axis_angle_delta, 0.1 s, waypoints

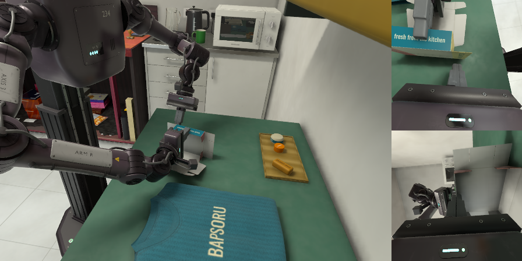R 417 45 109, -3 100 1, 0 1 -100, 0. L 350 103 78, 2 -50 -87, -100 -2 -1, 0. Base. Camera 724 -603 568, -33 78 -53, 91 41 4

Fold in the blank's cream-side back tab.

right position: 0.1 0.0 0.0; rotation: -0.68 0.67 -0.30 0.1
left position: -0.9 0.1 0.6; rotation: -0.50 0.86 -0.13 1.0
base: 0.0 0.0 0.0
